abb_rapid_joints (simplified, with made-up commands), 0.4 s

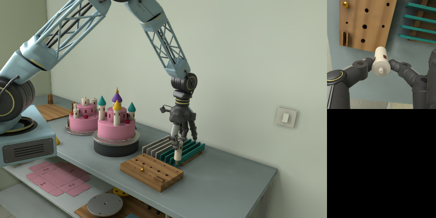R joints 27 38 21 108 -21 38 -18, 687 -117 171, 1 0 -100, 91 42 0, 26, tips 0 -26 175, 30 104 173, 0 23 177, -30 105 172. Torso joints 655. Base. Camera -15 -955 658, 56 77 -29, 82 -57 6
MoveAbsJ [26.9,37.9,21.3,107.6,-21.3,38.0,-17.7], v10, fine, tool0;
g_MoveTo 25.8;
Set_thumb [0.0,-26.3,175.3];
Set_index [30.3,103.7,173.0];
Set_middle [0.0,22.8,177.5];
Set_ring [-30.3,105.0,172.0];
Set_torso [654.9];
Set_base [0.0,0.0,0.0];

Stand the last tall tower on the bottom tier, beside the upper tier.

MoveAbsJ [19.0,36.7,21.7,104.8,-19.7,41.9,-9.7], v300, fine, tool0;
g_MoveTo 11.1;
Set_thumb [0.0,-13.8,171.3];
Set_index [30.3,108.4,169.9];
Set_middle [0.0,3.2,170.4];
Set_ring [-30.3,102.2,173.4];
